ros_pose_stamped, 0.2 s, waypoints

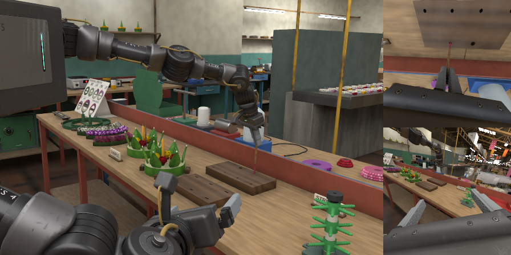R 642 -182 1123, 11 99 -7, 93 -8 35, 110. L 665 641 1026, 27 20 -94, -62 78 -1, 7. Camera 771 -731 1397, -26 94 -23, 96 27 1
right_pose: {position: {x: 0.6422, y: -0.1822, z: 1.1229}, orientation: {x: -0.447, y: -0.579, z: -0.582, w: 0.356}}
right_gripper: {position: 0.1100}
left_pose: {position: {x: 0.6646, y: 0.6406, z: 1.0258}, orientation: {x: -0.326, y: 0.930, z: 0.052, w: 0.162}}
left_gripper: {position: 0.0071}

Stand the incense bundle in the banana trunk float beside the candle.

right_pose: {position: {x: 0.6421, y: -0.1820, z: 1.1230}, orientation: {x: -0.448, y: -0.578, z: -0.582, w: 0.356}}
left_pose: {position: {x: 0.6653, y: 0.6403, z: 1.0305}, orientation: {x: -0.326, y: 0.930, z: 0.052, w: 0.162}}
left_gripper: {position: 0.0069}
